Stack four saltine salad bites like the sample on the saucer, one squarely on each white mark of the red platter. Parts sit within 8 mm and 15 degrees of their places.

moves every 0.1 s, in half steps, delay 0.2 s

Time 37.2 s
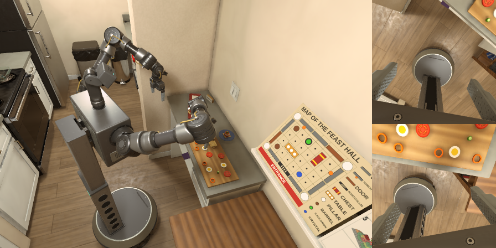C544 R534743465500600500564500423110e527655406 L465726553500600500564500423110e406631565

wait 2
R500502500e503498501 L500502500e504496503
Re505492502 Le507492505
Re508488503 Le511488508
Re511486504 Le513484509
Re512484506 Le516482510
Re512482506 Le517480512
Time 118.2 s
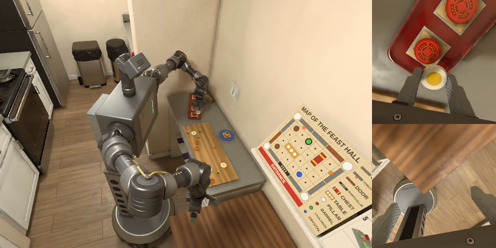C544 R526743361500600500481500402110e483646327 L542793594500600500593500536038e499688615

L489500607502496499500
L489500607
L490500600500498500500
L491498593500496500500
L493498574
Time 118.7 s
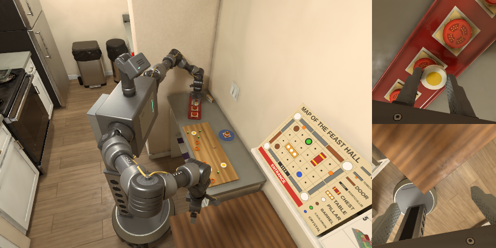C544 R526743361500600500481500402110e483646327 L539793623500600500592500539038e490686618

L493500554
L498500528
hold
hold
hold
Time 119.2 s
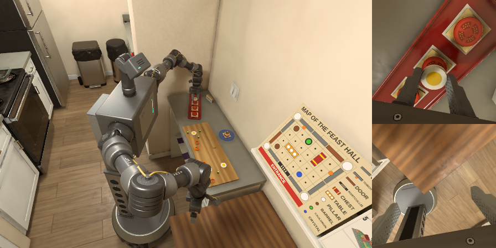C544 R526743361500600500481500402110e483646327 L538793637500600500591500541038e491687618

hold
L498516501
L498530501
L500532500
L502524499
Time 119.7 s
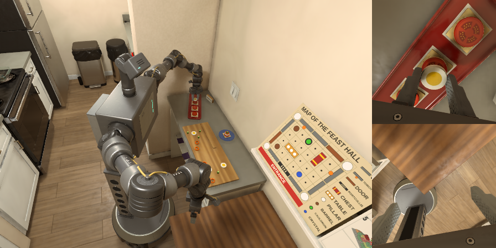C544 R526743361500600500481500402110e483646327 L538794637500600500591500541038e491688618

L500514500
L500506500500500500509
hold
hold
hold
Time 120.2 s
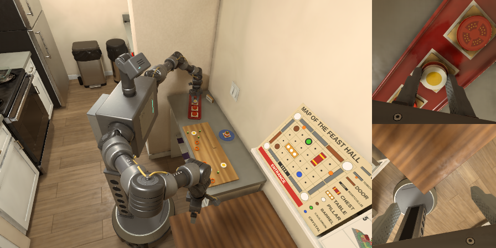C544 R526743361500600500481500402110e483646327 L538800637500600500591500541038e494690617

hold
hold
hold
L500484500
L500472496
L505468473
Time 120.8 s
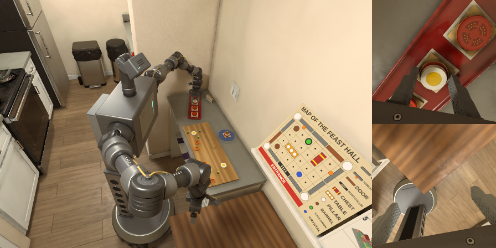C544 R526743361500600500481500402110e483646327 L538800637500600500591500541047e494690617

L513474445
L520480417
L526486397
L529492389
L529498389
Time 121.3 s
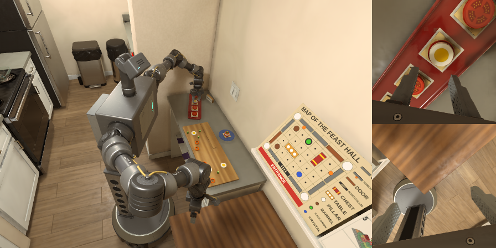C544 R526743361500600500481500402110e483646327 L540793627500600500591500541047e491687618

L529500390
L528500391
L528500391e554506474
L527500389
L527498389
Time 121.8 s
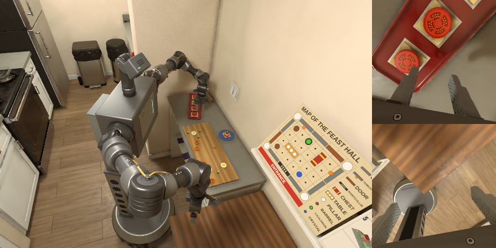C544 R526743361500600500481500402110e483646327 L548792598500600500591500541047e499689615

L527500389
L528500391
L528500391
L528500391
L529500389
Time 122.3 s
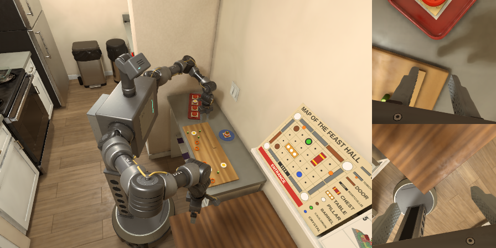C544 R526743361500600500481500402110e482646327 L554792572500600500591500541047e516692604

L527500389
L527500389
L527498389e562506417
L528498391
L528500391
